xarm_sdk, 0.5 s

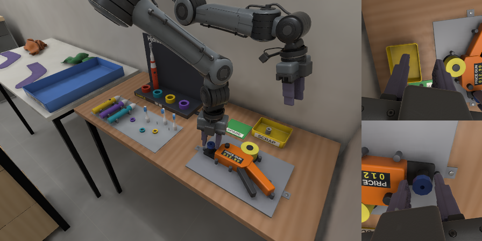R 465 4 64, 0 0 -100, -96 -28 0, 38. L 652 173 229, 30 -7 -95, -32 -95 -3, 36. Base. Camera 707 -459 606, -48 59 -64, 80 60 -4
right.set_servo_cartesian([464.9, 4.3, 63.7, -179.8, 0.0, -74.0])
right.set_gripper_position(339)
left.set_servo_cartesian([651.6, 173.2, 228.9, -178.0, -17.8, -19.5])
left.set_gripper_position(326)
base.move(0.0, 0.0, 0.0)

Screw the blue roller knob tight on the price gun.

right.set_servo_cartesian([465.3, 4.1, 63.9, -179.8, 0.0, -73.8])
right.set_gripper_position(195)
left.set_servo_cartesian([651.7, 173.0, 229.0, -178.0, -17.8, -19.5])
base.move(-0.2, 0.0, 0.0)
